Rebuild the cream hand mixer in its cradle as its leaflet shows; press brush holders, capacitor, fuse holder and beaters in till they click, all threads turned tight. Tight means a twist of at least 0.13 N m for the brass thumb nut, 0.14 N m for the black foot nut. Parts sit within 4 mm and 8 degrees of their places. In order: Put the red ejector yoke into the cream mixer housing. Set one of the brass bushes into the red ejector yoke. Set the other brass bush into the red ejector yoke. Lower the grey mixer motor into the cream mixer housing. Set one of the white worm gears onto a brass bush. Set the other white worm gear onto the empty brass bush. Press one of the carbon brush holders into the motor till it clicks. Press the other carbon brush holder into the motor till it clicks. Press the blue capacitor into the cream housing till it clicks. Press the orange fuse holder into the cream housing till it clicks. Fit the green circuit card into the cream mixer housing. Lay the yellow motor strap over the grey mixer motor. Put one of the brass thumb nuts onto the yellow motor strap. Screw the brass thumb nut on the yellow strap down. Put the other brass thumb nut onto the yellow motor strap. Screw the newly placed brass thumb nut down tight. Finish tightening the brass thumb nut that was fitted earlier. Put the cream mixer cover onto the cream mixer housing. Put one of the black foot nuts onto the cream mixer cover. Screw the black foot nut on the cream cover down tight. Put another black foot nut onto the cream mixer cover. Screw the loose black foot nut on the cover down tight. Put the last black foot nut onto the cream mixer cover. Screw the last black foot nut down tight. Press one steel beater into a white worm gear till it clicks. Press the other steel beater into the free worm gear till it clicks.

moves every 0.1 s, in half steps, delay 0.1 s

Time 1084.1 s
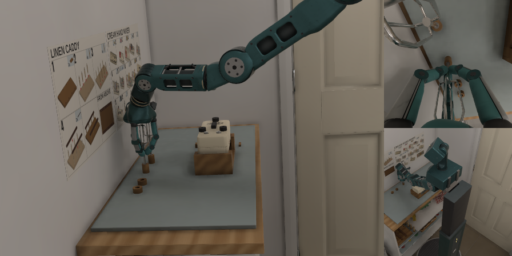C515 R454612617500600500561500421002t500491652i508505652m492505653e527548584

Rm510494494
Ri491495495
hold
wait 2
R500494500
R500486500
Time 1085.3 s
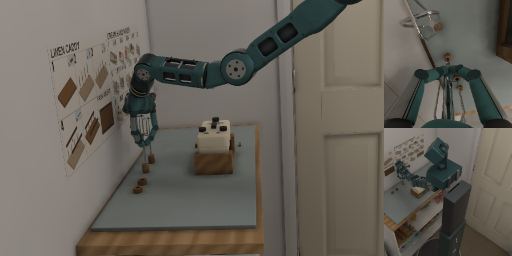C515 R455604617500600500561500421001t500492652i508505652m492505652e528549583

R563460497
R583456493
R593454492
R597454492
R597456492
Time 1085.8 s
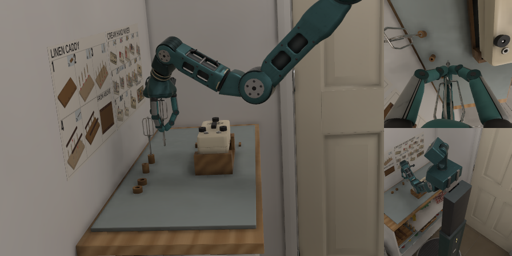C515 R474593616499600500561501421001t500492652i508505652m492505652e540562582

R595456492
R595456492
R587462493
R575472494
R549488497
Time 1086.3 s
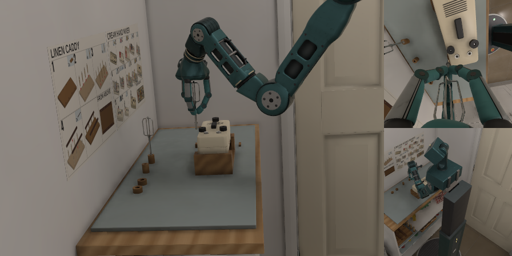C515 R498582614499600500561501421001t500492652i508505652m492505652e551571581

R522506498
hold
hold
hold
R500500500
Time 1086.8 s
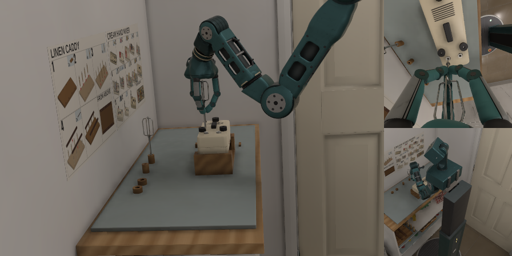C515 R503582613500600500561500421001t500492652i508505652m492505652e554573581

hold
R500502502500498500500
R500504502498494500500
R500506502
R500508500
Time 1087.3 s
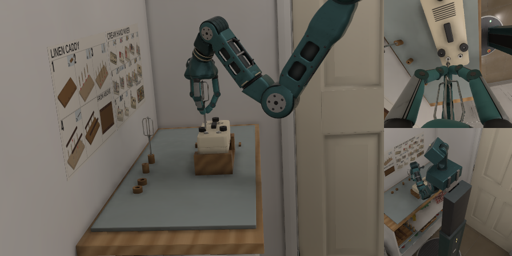C515 R503582614500600499563499422001t500492652i508505652m492505652e555573581

R500510500
R500510500
R500510500
R500512498
R500516498
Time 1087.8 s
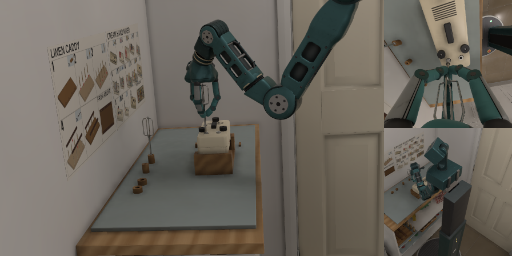C515 R503585614500600499563499422001t500492652i508505652m492505652e556574581

R500520500
R502516500
R502512500
hold
hold
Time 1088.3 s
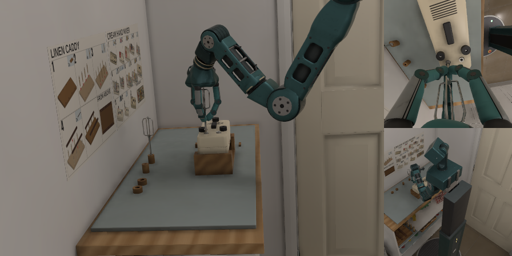C515 R503588614500600499563499422001t500492652i508505652m492505652e558575580

R500506500t500506497i492495495m508496495
R500510498t500502499i497498498m503498498
R500514498t500499500i501500500m499500500
R500518498502498500500
R500520498t500498500i502501500m499501500
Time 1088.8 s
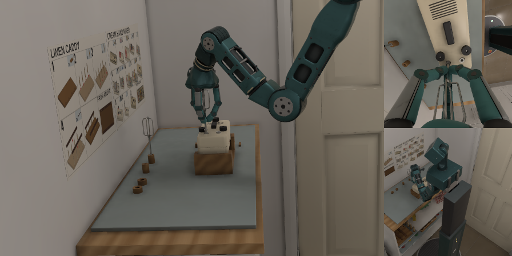C515 R503590614500600499563499423003t500491652i509505652m491505652e559575580

R500520500t500498500i502501500m498501500
R500524500t500495500i504502500m496502500
R500526498t500495500i504503500m495503500
Rt500496500m497502500
hold
